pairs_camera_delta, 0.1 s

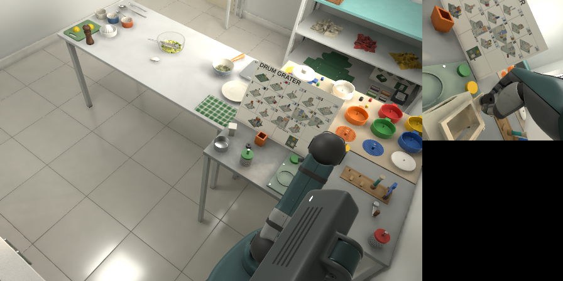R 487 107 1447, 16 67 72, 29 -73 62, 12, tips 15 27 124, 15 64 125, 7 43 71. Base. Camera 2150, 7 -63 -78

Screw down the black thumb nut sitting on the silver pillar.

position x=+0 y=+0 z=-1 rotation rx=+0.2 ry=+0.2 rz=+3.7 grip=-12 thumb thumb_x=+4 thumb_y=+37 thumb_z=-16 index index_x=+7 index_y=-35 index_z=-17 middle middle_x=+0 middle_y=+0 middle_z=-3 | base forward=+0 left=+0 turn_left=+0.0
